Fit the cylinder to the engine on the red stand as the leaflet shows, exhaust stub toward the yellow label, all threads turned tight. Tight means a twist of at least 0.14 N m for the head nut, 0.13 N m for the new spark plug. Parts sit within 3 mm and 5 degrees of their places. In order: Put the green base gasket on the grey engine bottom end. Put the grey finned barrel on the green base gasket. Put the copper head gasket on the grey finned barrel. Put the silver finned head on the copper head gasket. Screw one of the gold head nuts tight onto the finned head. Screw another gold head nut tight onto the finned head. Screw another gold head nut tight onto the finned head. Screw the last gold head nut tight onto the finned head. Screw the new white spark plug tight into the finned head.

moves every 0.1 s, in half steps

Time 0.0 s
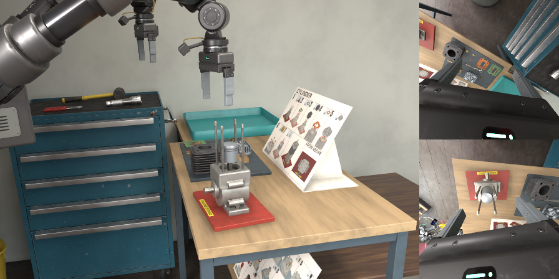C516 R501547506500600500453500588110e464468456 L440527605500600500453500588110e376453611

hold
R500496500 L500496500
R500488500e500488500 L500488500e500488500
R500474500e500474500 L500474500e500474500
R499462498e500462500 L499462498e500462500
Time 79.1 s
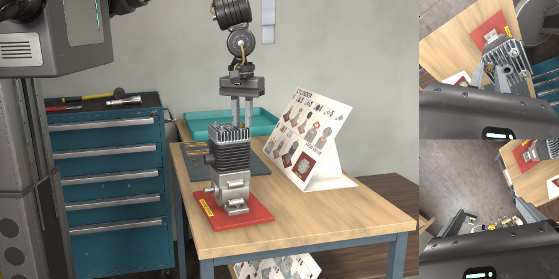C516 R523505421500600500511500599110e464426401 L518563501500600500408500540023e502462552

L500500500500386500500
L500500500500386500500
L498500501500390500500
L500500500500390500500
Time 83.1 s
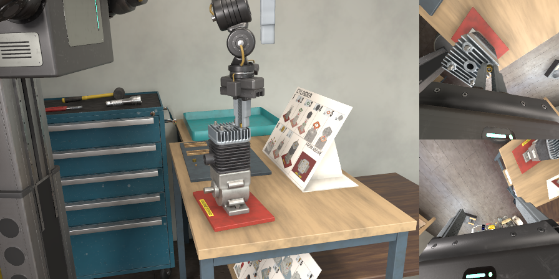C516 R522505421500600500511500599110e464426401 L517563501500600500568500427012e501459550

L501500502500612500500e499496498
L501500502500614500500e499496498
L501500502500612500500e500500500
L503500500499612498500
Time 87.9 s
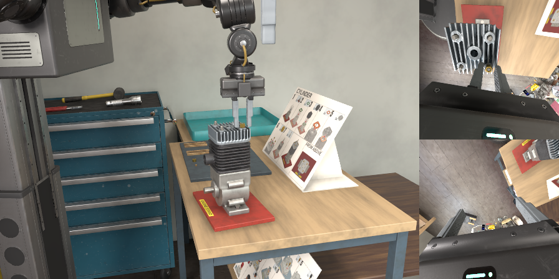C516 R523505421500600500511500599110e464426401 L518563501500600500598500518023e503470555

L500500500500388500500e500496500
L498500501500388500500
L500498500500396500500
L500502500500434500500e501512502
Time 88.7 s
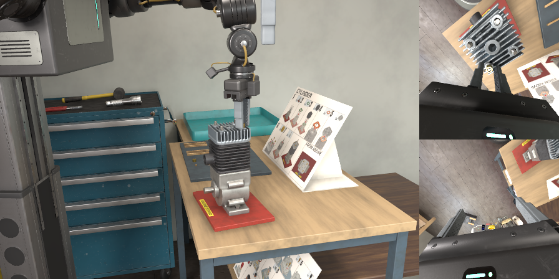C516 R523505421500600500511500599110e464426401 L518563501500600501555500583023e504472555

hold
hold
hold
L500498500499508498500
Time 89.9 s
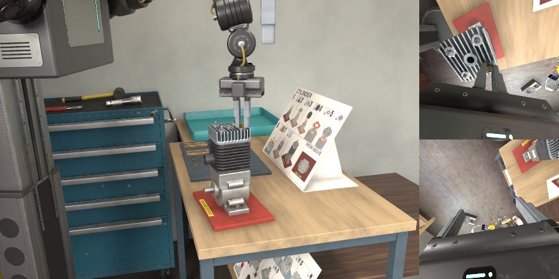C516 R522505421500600500511500599110e464426401 L517563501500600500595500468012e502463552

L501500502500612500500
L501500502500612500500
L501500502500612500500e495484491
L501500502500612500500e498494494
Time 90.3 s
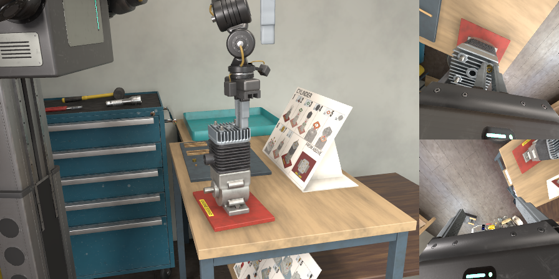C516 R522505421500600500511500599110e464426401 L517564501500600500533500406012e501459550

L501500502502612499500e498496494
L503500500502612499500e500502500
L502500499500612500500
L502500499500612500500e500500500
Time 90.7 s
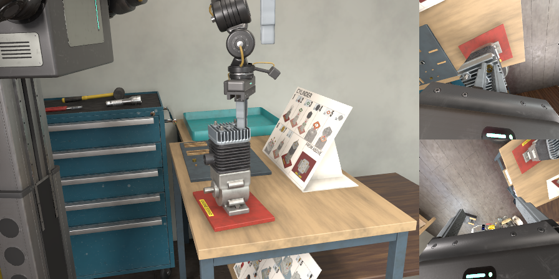C516 R522505421500600500511500599110e464426401 L517564501500600501455500411012e500458549

L502500499500614500500e500500500
L502500499500612500500e501502502
L502500499500612500500e500500500
L502500499500612500500e501502504
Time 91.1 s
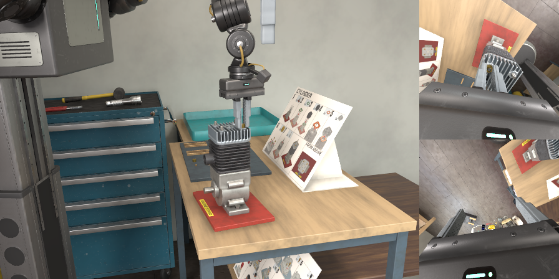C516 R522505421500600500511500599110e464426401 L517564501500600501404500471012e501458549

L502500499500612500500
L502500499500612500500e500500500
L502500499500614500500e500500500
L500500500500612500500e501502502
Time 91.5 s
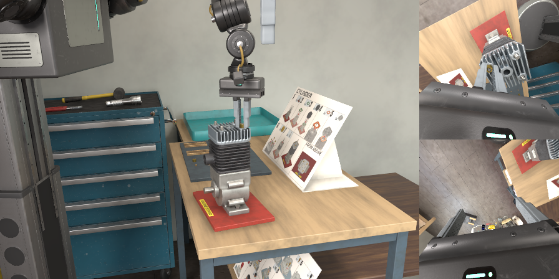C516 R522505421500600500511500599110e464426401 L518564501500600500408500539012e500458549

L499500498500612500500e501504502
L499500498500604500500
L499500498500568500500
hold
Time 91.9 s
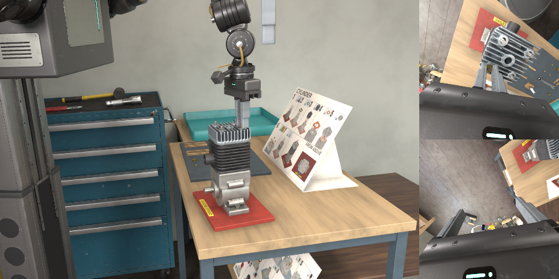C516 R523505421500600500511500599110e464426401 L518564501501600500455500590012e500457549

hold
hold
L499500498500500500511
hold
hold
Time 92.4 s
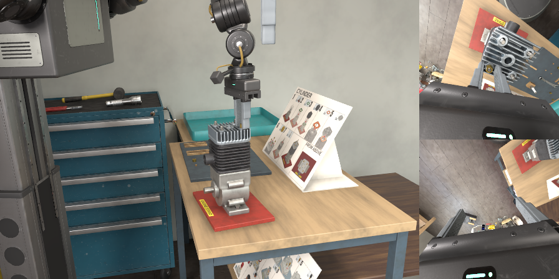C516 R523505421500600500511500599110e464426401 L518564501501600500456500590023e500457549

hold
L501500502500492500500
L501500502500456500500
L501500502500414500500
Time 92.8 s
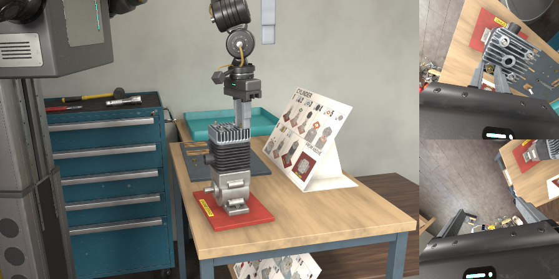C516 R523505421500600500511500599110e464426401 L518564501501600500451500587023e500458549

L498500501500392500500
L498500501500388500500
L500500500500390500500
L500500500500388500500
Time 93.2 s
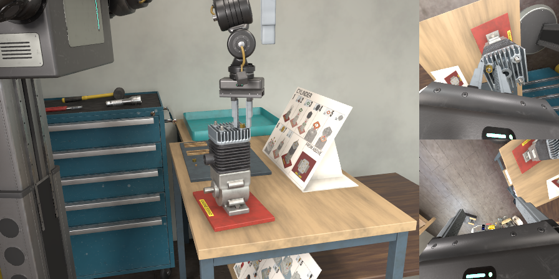C516 R523505421500600500511500599110e464426401 L518564501500600501402500520023e502464552

L500498500499388498500
L498500501499390498500
L498500501500388500500
L500500500500388500500e501510502
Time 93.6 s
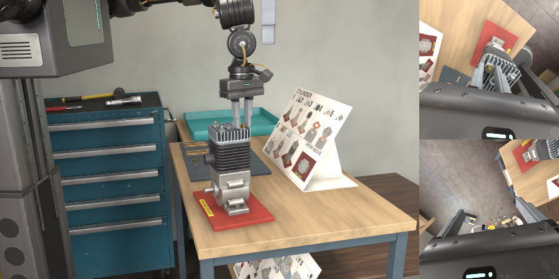C516 R523505421500600500511500599110e464426401 L518564501500600500417500444023e503470555

L500500500500386500500
L499500498500388500500e500496500
L500500500500388500500e500498500
L500498500500390500500e500494500
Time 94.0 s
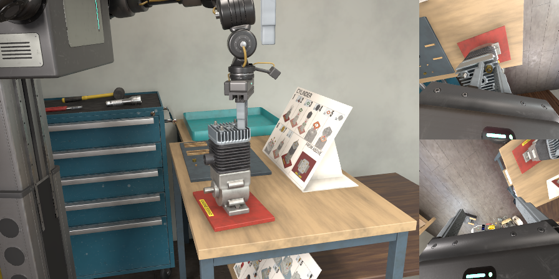C516 R523505421500600500511500599110e464426401 L518564501500600500484500401023e503470555

L498500501500388500500e500502500
L500500500500388500500e500498500
L500500500500386500500e500498500
L500498500500388500500e500500500
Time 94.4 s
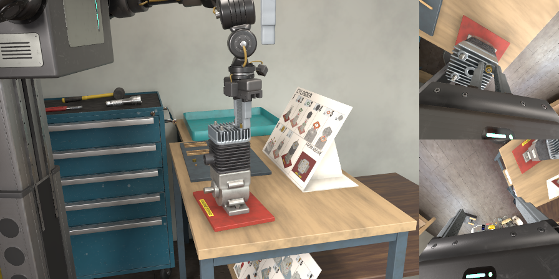C516 R523505421500600500511500599110e464426401 L518564501500600500560500420023e503470555

L498500501500388500500e500498500
L500500500500388500500
L500500500500388500500e500504500
L500500500500388500500e500500500
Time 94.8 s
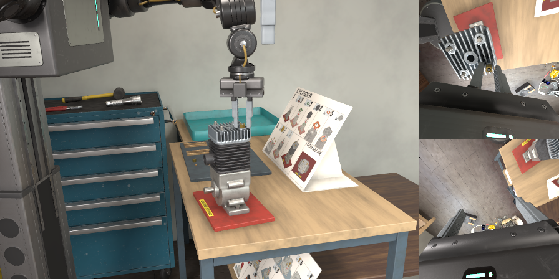C516 R523505421500600500511500599110e464426401 L518564501500600500599500488023e504471555

L498500501500388500500e498490494
L499498498500388500500
L500498500500388500500e500500500
L498502501500394500500e500504500
